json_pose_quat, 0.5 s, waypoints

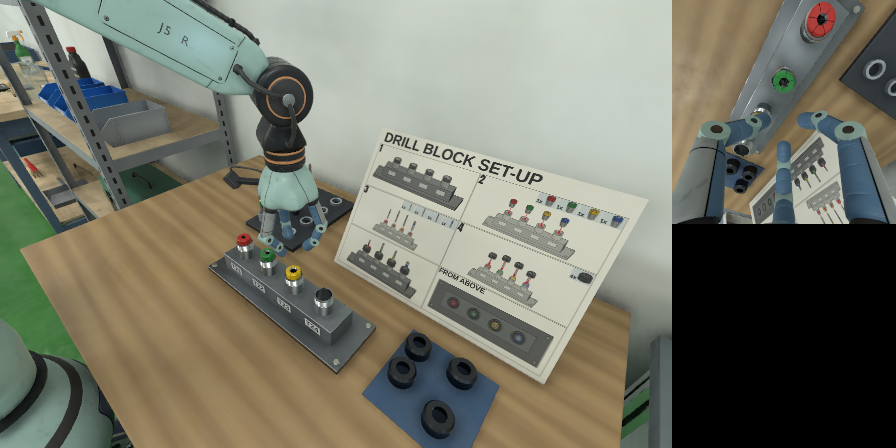R 384 -183 128, -1 0 -100, 100 4 -1, 36, tips 0 -26 146, 23 13 146, -22 12 146. Base. Camera 107 -513 481, 62 51 -59, 65 -76 1
{"arm": {"position": [0.384, -0.183, 0.128], "rotation": [0.002, -0.693, -0.721, 0.002], "gripper": 0.036, "thumb": [0.000, -0.026, 0.146], "index": [0.023, 0.013, 0.146], "middle": [-0.022, 0.012, 0.146]}, "base": [0.000, 0.000, 0.000]}

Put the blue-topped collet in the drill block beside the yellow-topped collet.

{"arm": {"position": [0.517, -0.043, 0.106], "rotation": [0.006, -0.671, -0.741, 0.000], "middle": [-0.022, 0.013, 0.146]}}
